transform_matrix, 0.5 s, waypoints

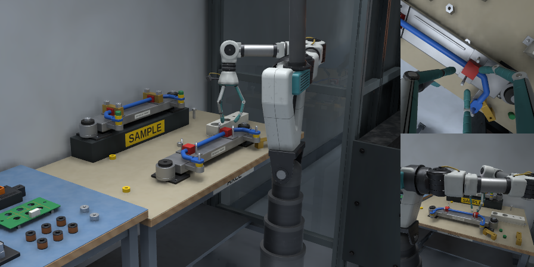R 369 -363 955, -5 17 -98, -17 -97 -16, 56, tips 0 -34 199, 30 18 200, -30 17 199. Base. Camera -467 1726 1648, 40 -86 -32, -91 -42 0
matrix: 0.984 -0.168 -0.053 0.369 -0.157 -0.972 0.174 -0.363 -0.081 -0.163 -0.983 0.955; gripper: 0.056; thumb: 0.000 -0.034 0.199; index: 0.030 0.018 0.200; middle: -0.030 0.017 0.199
base: 0.000 0.000 0.000

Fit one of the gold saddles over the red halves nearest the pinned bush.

matrix: 0.923 0.383 -0.033 0.298 0.384 -0.920 0.083 -0.425 0.002 -0.089 -0.996 0.959; gripper: 0.057; index: 0.030 0.018 0.199; middle: -0.030 0.018 0.200
